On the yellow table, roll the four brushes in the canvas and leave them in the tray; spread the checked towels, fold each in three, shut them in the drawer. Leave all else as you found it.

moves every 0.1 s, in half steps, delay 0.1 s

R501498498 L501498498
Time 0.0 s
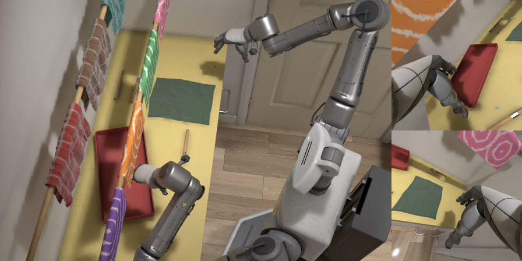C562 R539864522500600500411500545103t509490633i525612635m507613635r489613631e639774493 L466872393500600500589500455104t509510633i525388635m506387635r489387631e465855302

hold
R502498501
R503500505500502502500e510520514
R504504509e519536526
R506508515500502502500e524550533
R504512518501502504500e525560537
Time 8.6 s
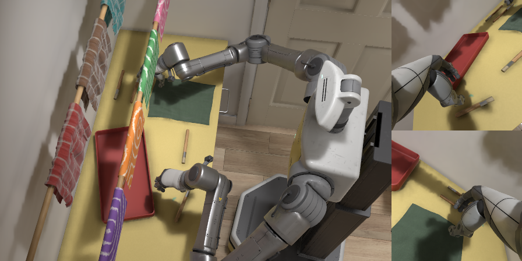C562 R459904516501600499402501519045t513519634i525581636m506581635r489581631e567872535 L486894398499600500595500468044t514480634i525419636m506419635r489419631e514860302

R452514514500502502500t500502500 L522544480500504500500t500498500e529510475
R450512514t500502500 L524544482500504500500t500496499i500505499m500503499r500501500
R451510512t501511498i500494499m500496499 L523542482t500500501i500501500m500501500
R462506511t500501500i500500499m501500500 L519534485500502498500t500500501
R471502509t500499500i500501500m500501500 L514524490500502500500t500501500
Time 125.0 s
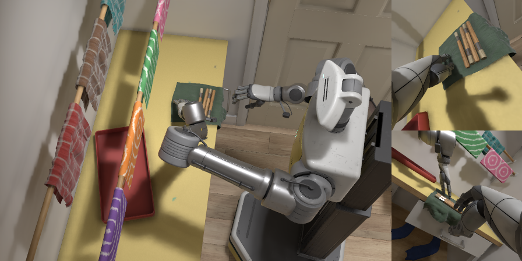C562 R552913498443582509419442513050t513518634i524584636m507584636r489584631e680894461 L493920476480596482512484402041t530395601i529343602m505335610r481344605e493808396

L484500500498502500500
L482500500498502500500
L482500502498502500500
L482500502498502500500
L482500502498502500500
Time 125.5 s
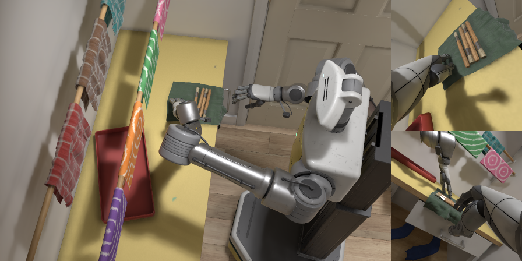C562 R552913498443582509419442513050t513518634i524584636m507584636r489584631e680894461 L488920477479596482509484402041t530395601i529343602m504335610r481344605e494807397

L484500500500502500500
L485500499500502500500
L490500500m500502502
L496500499498500499500
hold
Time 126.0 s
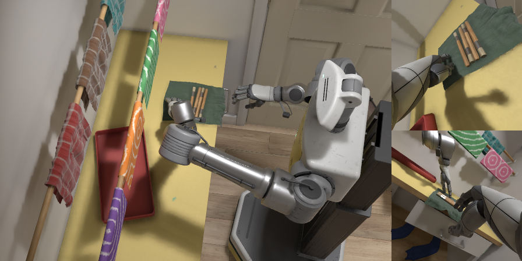C562 R552913498443582509419442513050t513518634i524584636m507584636r489584631e680894461 L484920478478596483507484402041t530395601i529343602m504335610r481344605e494807397

L500500498498500500500
Lm500502503
L501500498
hold
R500498498 Lm500502502
R498494499500500502500 Lm500501502
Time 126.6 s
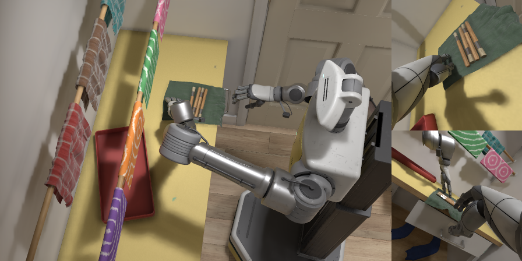C562 R552913498443582509419442513050t513518634i524584636m507584636r489584631e680894461 L483920478478596483507484402041t530395601i529343602m504335611r481344605e494807398

R489480498500500508500
R477460499500500516500
R466436504500500527500 Lm501504504
R459416508502500534500 Lm501504505
R456400513500504541500 Lm501504503
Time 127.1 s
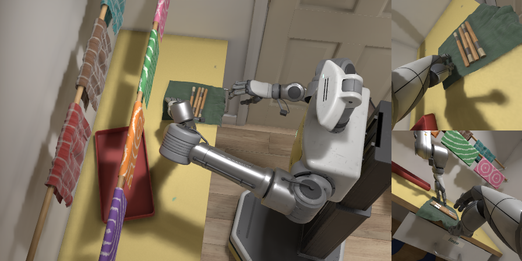C562 R546903499432573509428432513050t513518634i524584636m507584636r489584631e678896463 L483920478478596483507484402041t530395601i529343602m504334611r481344605e494807398

R455386519497508546500 Lm501502502
R457378529493510549500e460526555 Lm501502502
R461380542489514548500e454524566 Lm501501501
R466392555482520543500e447524570
R466412564475522533500e435528565
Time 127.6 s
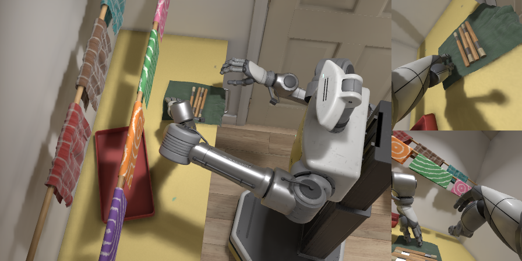C562 R534873507410542512461411523050t513518634i524584636m507584636r489584631e670901476 L483920478478596483507484402041t530395601i529343602m505334610r481344605e494807398

R462434567469522524500e428528560
R453472563465520508500e425522563
R445502554463518492500e421518564
R437532536463510476500e419512567
R429556513466502463500e418504569
